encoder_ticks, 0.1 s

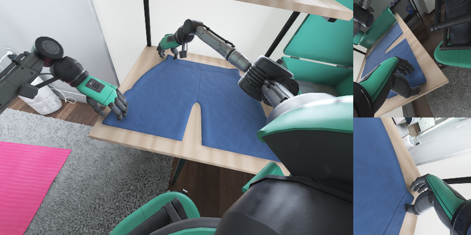R joints 78 49 -58 57 79 -48 -57, 709 -457 21, 33 -31 -89, 69 72 0, 47, tips 15 16 124, 21 78 126, 4 78 125, -12 80 122, -28 81 109. L joints 76 8 -59 66 92 -95 -83, 482 -86 20, 0 1 -100, 69 72 0, 48, tips 15 -16 124, 21 -79 126, 4 -78 125, -12 -80 122, -27 -81 109. Torso joints 145. Base. Head -34 42. Camera 148 -98 418, 44 -38 -82, -54 -84 9
2940,2610,1393,2694,2949,1498,1398,47,15,16,124,21,78,126,4,78,125,-12,80,122,-28,81,109,2909,2144,1380,2797,3097,964,1107,48,15,-16,124,21,-79,126,4,-78,125,-12,-80,122,-27,-81,109,145,0,0,2048,1662,2531

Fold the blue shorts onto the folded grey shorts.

2936,2611,1393,2697,2949,1500,1398,48,15,16,124,21,78,126,4,78,125,-12,80,122,-27,82,109,2906,2144,1379,2796,3096,967,1105,48,15,-16,124,21,-79,126,4,-78,125,-12,-80,121,-27,-82,109,145,0,0,2048,1663,2531
